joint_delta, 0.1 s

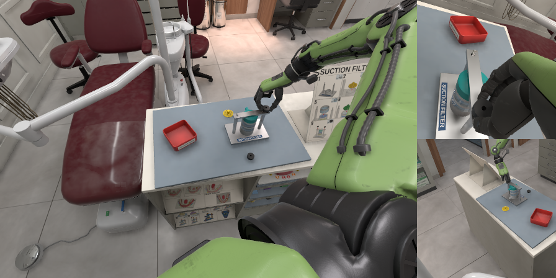R joints -54 116 68 54 85, 438 -494 149, -16 9 -98, 72 69 -5, 19, tips 16 28 124, 24 63 124, 6 62 124, -10 40 64. Torso joints 706. Base. Camera 113 -39 651, 50 -30 -81, -52 -86 0

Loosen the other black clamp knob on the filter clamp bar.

R473537481553352483t504537483i497481493m500483491r500500498 B500500500
